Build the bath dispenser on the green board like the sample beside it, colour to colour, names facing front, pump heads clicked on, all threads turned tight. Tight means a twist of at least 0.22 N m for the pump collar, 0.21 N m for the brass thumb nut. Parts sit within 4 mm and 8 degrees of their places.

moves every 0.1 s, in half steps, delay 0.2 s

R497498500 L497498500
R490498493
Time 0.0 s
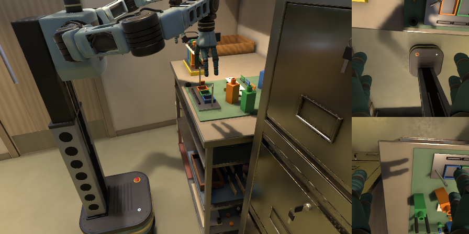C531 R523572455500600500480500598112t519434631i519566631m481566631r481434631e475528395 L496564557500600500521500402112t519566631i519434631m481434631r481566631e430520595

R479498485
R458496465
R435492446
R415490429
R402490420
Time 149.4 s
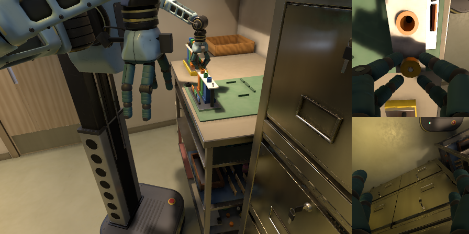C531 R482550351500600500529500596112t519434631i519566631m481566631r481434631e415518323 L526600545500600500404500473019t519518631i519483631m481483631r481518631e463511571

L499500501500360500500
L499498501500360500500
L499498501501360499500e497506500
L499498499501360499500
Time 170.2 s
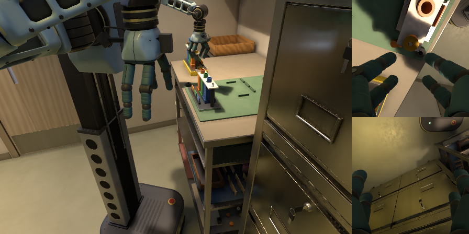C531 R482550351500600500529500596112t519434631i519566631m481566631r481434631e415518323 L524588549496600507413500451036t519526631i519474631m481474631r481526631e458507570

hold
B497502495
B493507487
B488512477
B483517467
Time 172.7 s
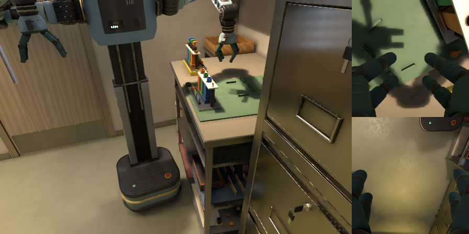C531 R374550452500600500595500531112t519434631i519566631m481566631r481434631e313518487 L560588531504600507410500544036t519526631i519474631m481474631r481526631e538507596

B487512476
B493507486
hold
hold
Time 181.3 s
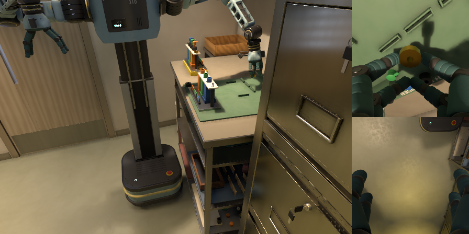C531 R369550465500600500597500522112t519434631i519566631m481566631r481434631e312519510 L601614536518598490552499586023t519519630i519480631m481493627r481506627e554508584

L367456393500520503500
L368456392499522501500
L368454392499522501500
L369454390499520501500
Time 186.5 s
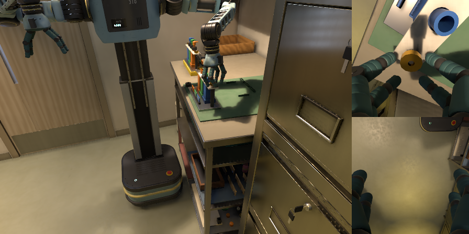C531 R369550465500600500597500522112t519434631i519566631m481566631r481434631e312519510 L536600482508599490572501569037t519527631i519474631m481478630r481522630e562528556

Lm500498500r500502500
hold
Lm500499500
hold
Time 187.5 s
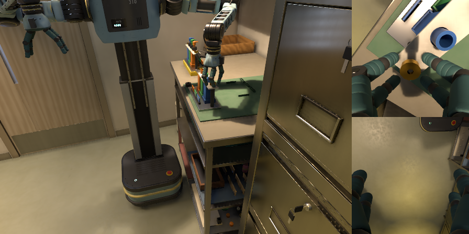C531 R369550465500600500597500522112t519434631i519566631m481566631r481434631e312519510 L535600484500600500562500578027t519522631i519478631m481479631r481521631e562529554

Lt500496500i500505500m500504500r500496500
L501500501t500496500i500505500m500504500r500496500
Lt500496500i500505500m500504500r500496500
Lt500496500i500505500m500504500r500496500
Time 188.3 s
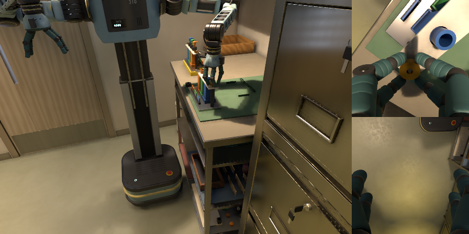C531 R369550465500600500597500522112t519434631i519566631m481566631r481434631e312519510 L535600484501600500562499578009t519513631i519488631m481487631r481515631e562529554

L500498503500502500500t500496497i500510495m500508496r500488496
L500500503500532500500t500498499i500507497m500505498r500492498
L500500503500574500500t500497499i500507497m500506498r500495498
L500498503500610500500t500497499i500508497m500506498r500495498
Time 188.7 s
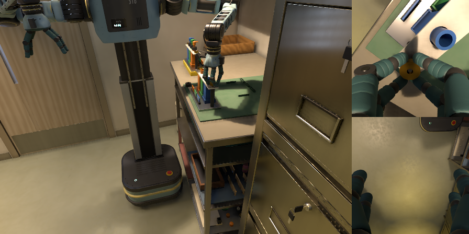C531 R369550465500600500597500522112t519434631i519566631m481566631r481434631e312519510 L535600484500600500563499578004t519510630i519490631m481489630r481510630e562529554

L501498504500628500500t500496498i500510496m500508497r500493497
L501498504500634500500t500495499i500511496m500509497r500492497
L500498503500636500500t500495498i500512495m500510496r500490496
L500498503500638500500t500494498i500513494m500512495r500489495
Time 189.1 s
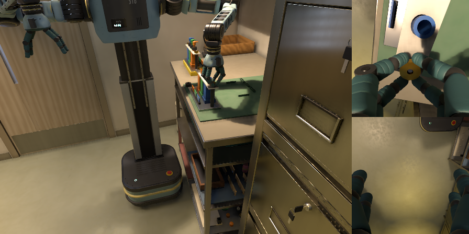C531 R369550465500600500597500522112t519434631i519566631m481566631r481434631e312519510 L535600484500600500596499529002t519509629i519491630m481490630r481510630e562529554

L500498503500638500500i500513494
L503498503500638500500
L503498503500638500500
L503498503500638500500
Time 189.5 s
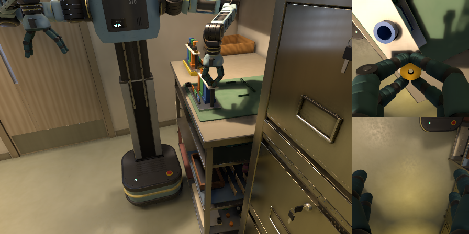C531 R369550465500600500597500522112t519434631i519566631m481566631r481434631e312519510 L535601484500600500583500445000t519506629i519493630m481491630r481509630e562529554

L503498503499638499500
L501498501499638499500
L501498501500638500500
L501498501500636500500e501494496
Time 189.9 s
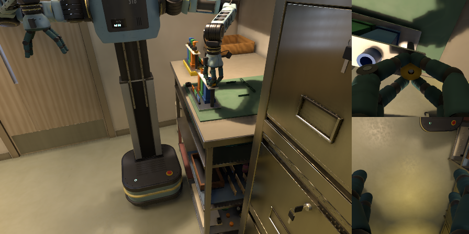C531 R369550465500600500597500522112t519434631i519566631m481566631r481434631e312519510 L535601485500600500529500404000t519506629i519493630m481491630r481509630e562529554

L501498501500636500500
L501498501499638501500
L500498503499638501500
L500498503500638500500
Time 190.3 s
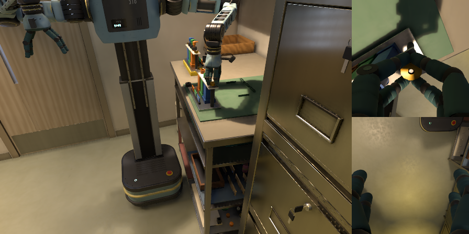C531 R369550465500600500597500522112t519434631i519566631m481566631r481434631e312519510 L535601485500600500454500411000t519506629i519493630m481491630r481509630e562528554

L500498503500638500500
L499498501500638500500
L500498503500638500500
L500498503500638500500
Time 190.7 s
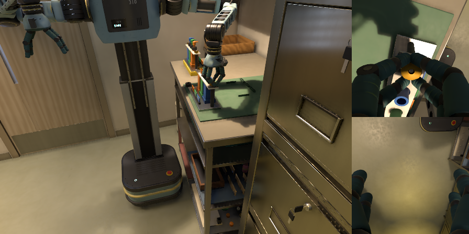C531 R369550465500600500597500522112t519434631i519566631m481566631r481434631e312519510 L535601484499600500405500470000t519507629i519493630m481492630r481509630e562528554

L499498504500638500500
L499498504500636500500
L499498504500636500500
L499498504500638500500
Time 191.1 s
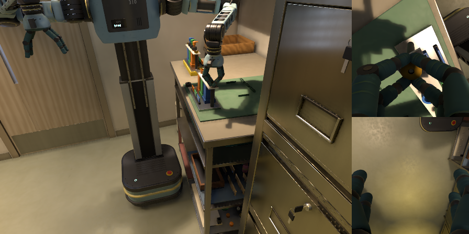C531 R369550465500600500597500522112t519434631i519566631m481566631r481434631e312519510 L535601484500600501416500555000t519507629i519493630m481494629r481508629e562528554

L500498506500638500500
L501498504500638500500
L501498504500636500500
L501498504500606500500
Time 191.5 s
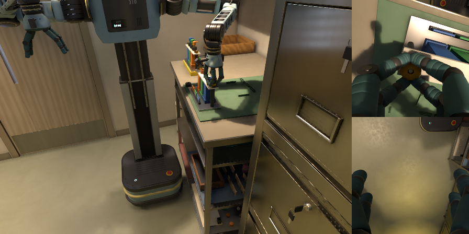C531 R369550465500600500597500522112t519434631i519566631m481566631r481434631e312519510 L535601484500600500470500595000t519507629i519493630m481494629r481508629e562529554

L501498504500564500500
hold
hold
hold
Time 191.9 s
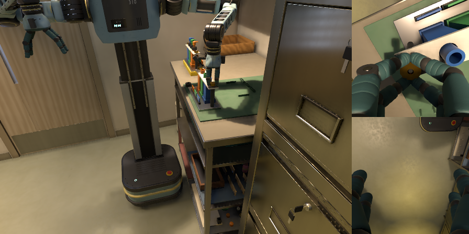C531 R369550465500600500597500522112t519434631i519566631m481566631r481434631e312519510 L535601484500600500526500597000t519507629i519493630m481494629r481508629e562529554

hold
L500500503500500500500
hold
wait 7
L501498504t499499499i500507496m500505497r500494497
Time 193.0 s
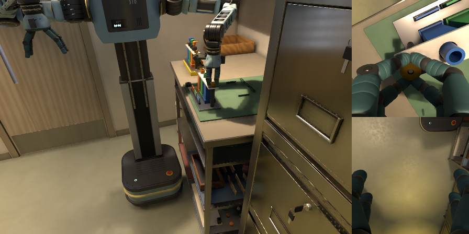C531 R369550465500600500597500522112t519434631i519566631m481566631r481434631e312519510 L535601484500600500527500596000t519507629i519493630m481494629r481508629e562529554

L501494504t499505501i500498499m500497500r500502500
L501490504500492500500t499510502i500491501m500490502r500508502
L501488504500454500500t499511502i500489501m500489502r500510502
L501490504500412500500t500510502i500489502m500489502r500510502
L500496503500378500500t500505501i500493501m500494501r500505501
L499498501500364500500t500501500i500498500m500498500
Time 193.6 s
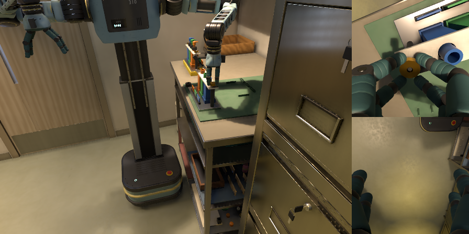C531 R369550465500600500597500522112t519434631i519566631m481566631r481434631e312519510 L535600485500600501514499599014t518516631i519485631m481485631r481515631e562528554

L499500501500360500500t500499500
L499500501500358500500i500501500m500501500
L500500503500358500500i500501500
L500498503500358500500
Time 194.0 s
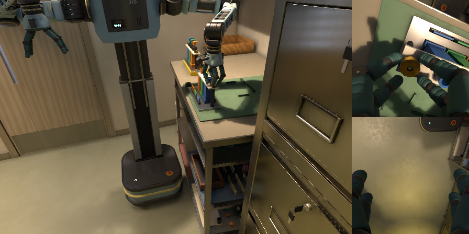C531 R369550465500600500597500522112t519434631i519566631m481566631r481434631e312519510 L535599485500600501442499582021t518518631i519481631m481482631r481518631e562529554

L500498503500358500500
L500500503500358500500
L499500501499358499500
L499500501499358499500
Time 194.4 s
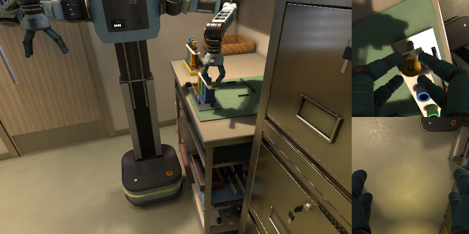C531 R369550465500600500597500522112t519434631i519566631m481566631r481434631e312519510 L535599485499600501401499514019t519518631i519482631m481482631r481518631e562529555

L499498501500358500500
L500498503500358500500
L500498503500360500500
L500500503500360500500
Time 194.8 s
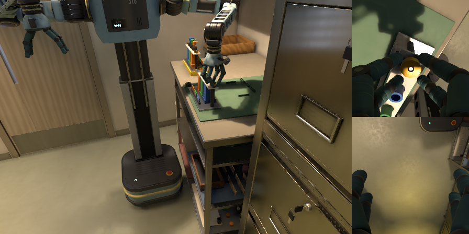C531 R369550465500600500597500522112t519434631i519566631m481566631r481434631e312519510 L535599485499600500421499438019t519518631i519482631m481482631r481518631e562529555

L500500503500358500500
L499500501500358500500
L499498501500358500500
L499498501500358500500e501496496
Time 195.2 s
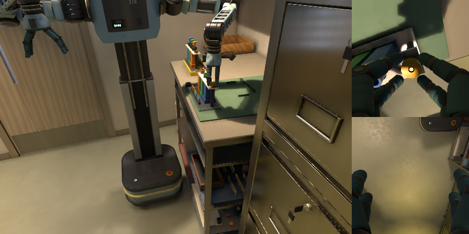C531 R369550465500600500597500522112t519434631i519566631m481566631r481434631e312519510 L535600485500600499490499401019t519518631i519482631m481482631r481518631e562529555

L500500503500358500500
L501498501500358500500
L500500503500358500500
L499500501500358500500
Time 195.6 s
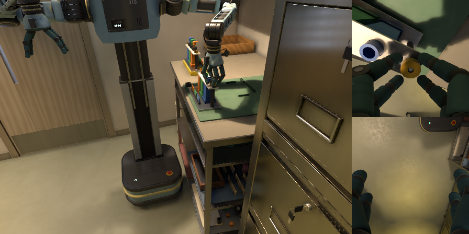C531 R369550465500600500597500522112t519434631i519566631m481566631r481434631e312519510 L535599485500600499565499424019t519518631i519482631m481482631r481518631e562529555

L499500501500360500500
L499498501500366500500
L501498501500404500500
L500498503500446500500
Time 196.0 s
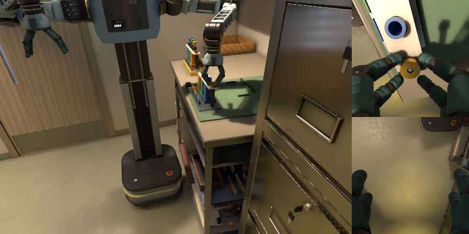C531 R369550465500600500597500522112t519434631i519566631m481566631r481434631e312519510 L535600485501600500600499494019t519518631i519482631m481482631r481518631e562529555

L500500503
hold
hold
hold
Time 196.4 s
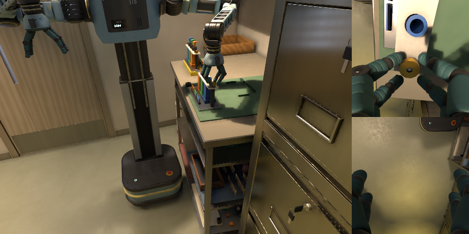C531 R369550465500600500597500522112t519434631i519566631m481566631r481434631e312519510 L535599485501600500596499527019t519518631i519482631m481482631r481518631e562529555

L499502501t500495500i500505500m500505500r500494500
L499504501
L499506501t500495500m500505500
L500506503500508500500t500495500i500505500m500505500r500495500
L500504503500546500500t500497499i500504499m500504499r500495498
L500502503500588500500t500495498i500508497m500509497r500491497
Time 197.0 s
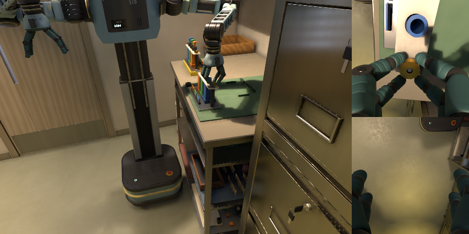C531 R369550465500600500597500522112t519434631i519566631m481566631r481434631e312519510 L535600485501600500596499527011t519513631i519486631m481486631r481513631e562530554

L500500503500622500500t500493496i500512494m500513494r500487494
L500500503500636500500t500493497i500513494m500512494r500486494
L499498504500642500500t500494498i500511495m500511495r500488495
L500498506500642500500r500489495
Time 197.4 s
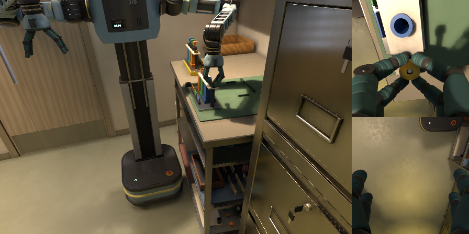C531 R369550465500600500597500522112t519434631i519566631m481566631r481434631e312519510 L535601484501600500599499489000t519508629i519491630m481492630r481508630e562530554

L501498504500642500500i500510496
L501498504500642500500t500495498i500510496
L501498504500642500500
L501498504500642500500i500508497m500508497r500491496
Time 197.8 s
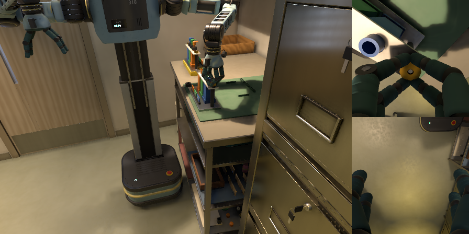C531 R369550465500600500597500522112t519434631i519566631m481566631r481434631e312519510 L535601484500600499561499421000t519506629i519493629m481494629r481506629e562530555

L501498504500642500500t499496498i500507497m500507497r500492496
L500498503500642500500t499497499i500506498m500506498r500493497
L500498503500642500500i500505498m500505498r500494497
L500498503500642500500t500498499m500504498
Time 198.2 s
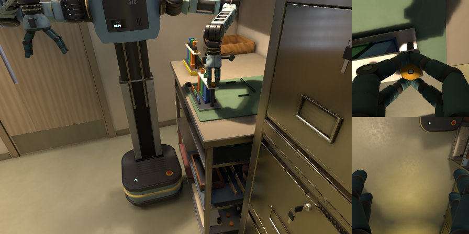C531 R369550465500600500597500522112t519434631i519566631m481566631r481434631e312519510 L535601484500600500485500401000t519506629i519494629m481495629r481506630e562530555

L500498503500642500500t500498499i500504498m500503498r500495498e501492496
L500498503500642500500t500499500i500503499m500502499r500496499
L500498503499642501500t499499500
L500500503499642501500
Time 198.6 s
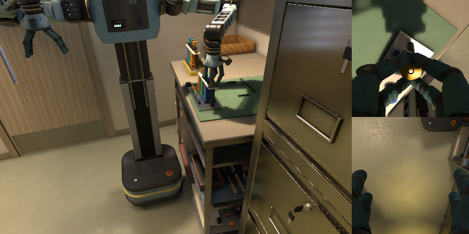C531 R369550465500600500597500522112t519434631i519566631m481566631r481434631e312519510 L535601484500600500418500442000t519507629i519493630m481494629r481507630e562530554

L500500503500642500500i500503499
L500500503500642500500t499500500i500502499m500501500r500498499
L500500503500642500500i500501500m500500501r500499499
L500500503500642500500t500501501m500499500
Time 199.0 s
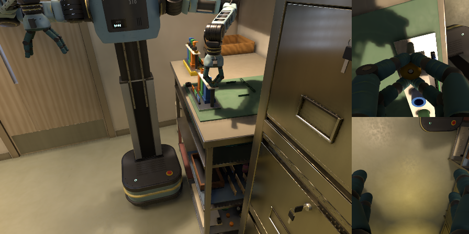C531 R369550465500600500597500522112t519434631i519566631m481566631r481434631e312519510 L535601484499600500402499519000t519507630i519492630m481494630r481507630e562529554

L500500503500642500500i500500501r500499500
L500500503500642500500m500499500r500500501
L500500503500642500500
L500500503500634500500t499501500
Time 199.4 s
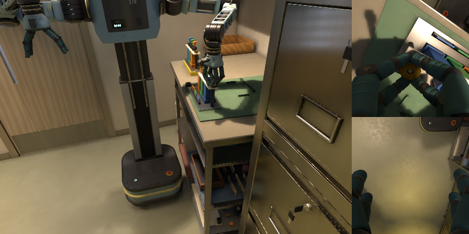C531 R369550465500600500597500522112t519434631i519566631m481566631r481434631e312519510 L535601484500600500446500584000t519507630i519492630m481493630r481508630e562529554

L500500503500596500500
L500500503500554500500
hold
hold
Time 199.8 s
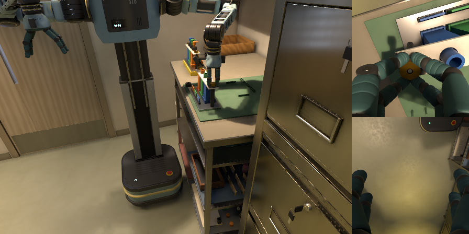C531 R369550465500600500597500522112t519434631i519566631m481566631r481434631e312519510 L535601484500600500518500598001t519508630i519491631m481492630r481508631e562529554

Lm500499500r500501499
hold
Lt500502501i500500499r500502500
Lt500505501i500496500m500495501r500505501
L500498503t500508501i500493500m500492501r500508501
L500492503t500508500i500492500m500491501r500509501
